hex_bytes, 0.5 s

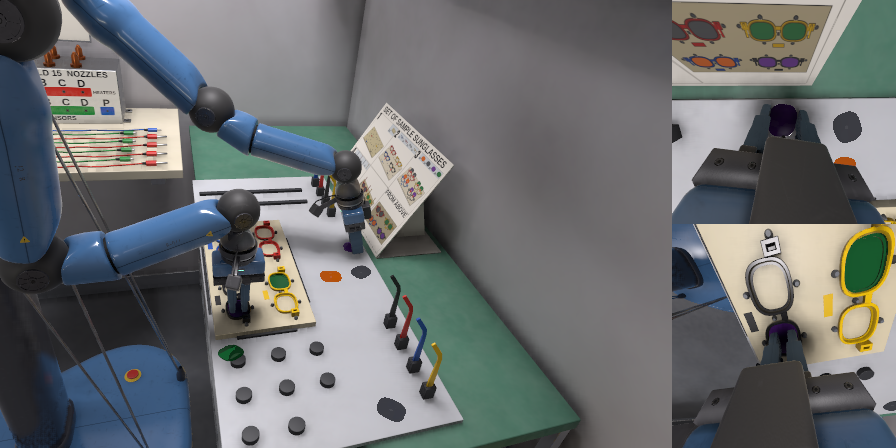R -114 663 686, 1 100 0, 96 -1 27, 12. L 139 678 960, 26 97 3, 12 0 -99, 38. Base. Camera 1503, 7 54 84, 99 -13 0

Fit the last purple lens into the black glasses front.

6F17B168F7EE71167C7137728A762F7A5805940FFF800800800
